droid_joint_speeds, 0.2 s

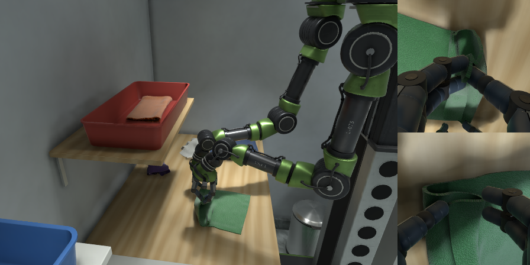R joints -17 10 73 -4 -64 -165, 495 -90 43, -34 0 -94, -94 -6 34, 34, tips 0 -24 143, 12 26 145, -12 26 145. L joints -19 -4 103 -15 -62 -157, 488 108 127, 0 1 -100, 100 3 0, 0, tips 0 8 145, 12 -3 147, -12 -4 146. Torso joints 732. Base. Camera 392 937 806, 13 -89 -43, -99 -14 0

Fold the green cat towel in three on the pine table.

[0.00, 0.01, -0.07, 0.00, 0.06, 0.00, 0.64, 0.000, -0.022, 0.005, 0.000, 0.014, 0.006, 0.000, 0.012, 0.006, 0.00, 0.00, 0.00, 0.00, 0.00, 0.00, 1.00, 0.000, 0.000, 0.000, 0.000, 0.000, 0.000, 0.000, 0.000, 0.000, 0.000, 0.000, 0.000, 0.00]
